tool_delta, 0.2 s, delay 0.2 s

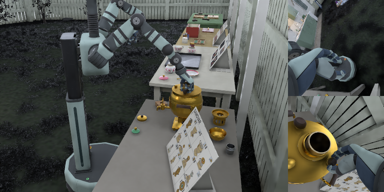R 244 637 1380, -15 99 3, 96 16 -24, 23, tips 13 19 104, 20 55 105, 6 55 105, -8 34 55. L -95 535 2101, 13 99 2, 97 -13 21, 35, tips 13 -15 104, 20 -63 105, 6 -63 106, -8 -33 55. Base. Camera 1611, 0 44 90, 100 0 0

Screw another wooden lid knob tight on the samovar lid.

R499501500500500498481t502526491i498489496m499488495r500500497 L500500500500500500499t500500500i500500500m500500500r500500499 B500500500
